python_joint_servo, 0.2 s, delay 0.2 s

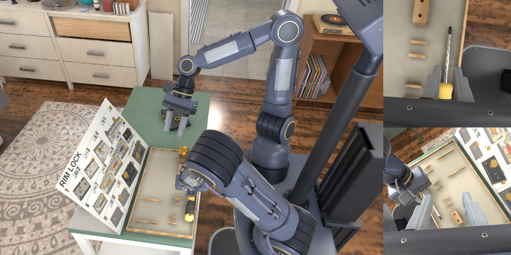R joints -50 11 -48 109 24 55 106, 419 -109 275, 17 53 -83, 90 -43 -10, 44. L joints -21 43 5 123 5 10 113, 339 -36 53, 2 -42 -91, -100 -5 0, 17. Torso joints 564. Base. Camera 290 564 948, 7 -72 -69, -99 -12 3
right.servo_j([-0.875, 0.188, -0.836, 1.911, 0.427, 0.956, 1.856])
right.gripper.move(0.044)
left.servo_j([-0.374, 0.759, 0.084, 2.155, 0.083, 0.175, 1.966])
left.gripper.move(0.017)
torso.move(0.564)
base.move(0.000, 0.000, 0.000)

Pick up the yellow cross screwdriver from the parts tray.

left.servo_j([-0.347, 0.832, 0.090, 2.148, 0.076, 0.115, 1.938])
left.gripper.move(0.013)
